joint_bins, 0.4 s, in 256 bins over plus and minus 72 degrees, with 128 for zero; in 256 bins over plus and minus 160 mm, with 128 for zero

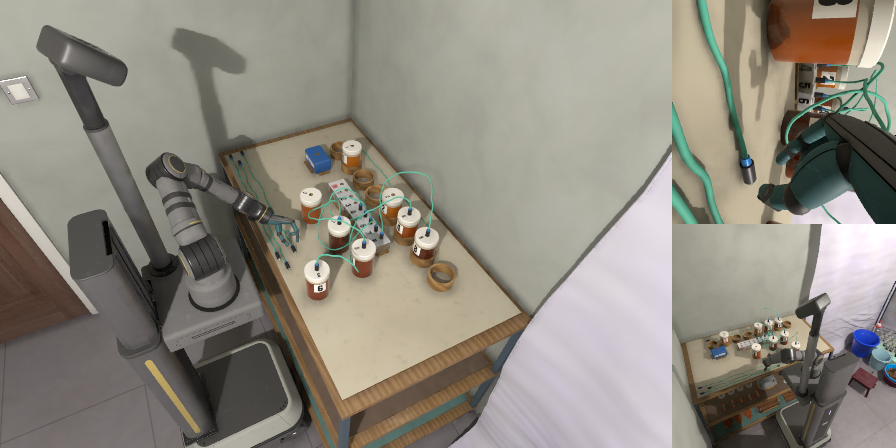R joints -100 57 -45 119 -32 37 79, 359 157 48, 5 -70 -72, 100 1 6, 14, tips 13 21 104, 13 58 105, 6 37 62. Torso joints 566. Base. Camera 72 -795 1187, 30 62 -73, 90 -43 0

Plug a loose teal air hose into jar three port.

130 132 131 125 130 128 130 44 128 128 128 128 128 128 128 128 128 128 128 128 128
